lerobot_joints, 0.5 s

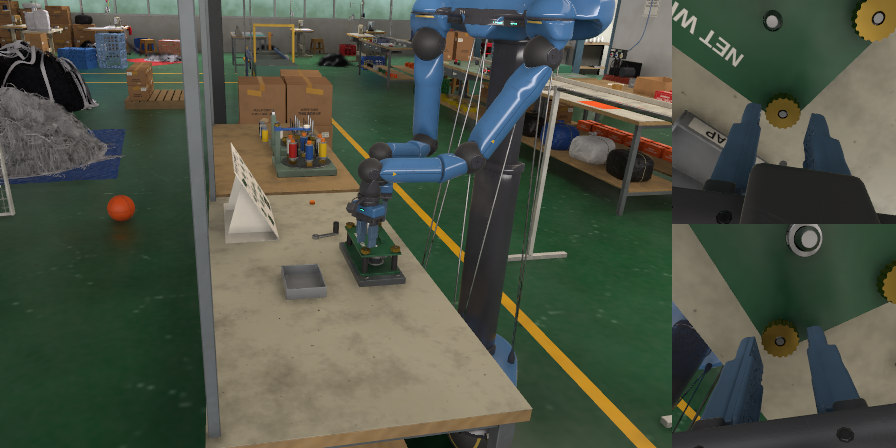R joints -12 -11 113 0 -101 150, 357 -155 929, 0 0 -100, 67 -74 0, 36. L joints -27 28 65 0 -92 -154, 546 -18 936, 0 -1 -100, 1 100 -1, 36. Torso joints 824. Base. Camera 1689 1078 1621, -63 -68 -37, -74 67 3
{"right_j1.pos": -12.2, "right_j2.pos": -11.4, "right_j3.pos": 112.9, "right_j4.pos": 0.2, "right_j5.pos": -101.5, "right_j6.pos": 150.0, "right_grip.pos": 38, "left_j1.pos": -26.5, "left_j2.pos": 27.6, "left_j3.pos": 64.6, "left_j4.pos": 0.2, "left_j5.pos": -91.9, "left_j6.pos": -154.1, "left_grip.pos": 38, "t1.pos": 824.5, "forward.pos": 0.0, "left.pos": 0.0, "turn_left.pos": 0.0}

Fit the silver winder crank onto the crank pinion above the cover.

{"right_j1.pos": 0.6, "right_j2.pos": -9.4, "right_j3.pos": 111.3, "right_j4.pos": 0.2, "right_j5.pos": -101.9, "right_j6.pos": 99.3, "right_grip.pos": 38, "left_j1.pos": -26.5, "left_j2.pos": 27.6, "left_j3.pos": 72.4, "left_j4.pos": 0.2, "left_j5.pos": -99.8, "left_j6.pos": -154.1, "left_grip.pos": 38, "t1.pos": 824.5, "forward.pos": 0.0, "left.pos": 0.0, "turn_left.pos": 0.0}
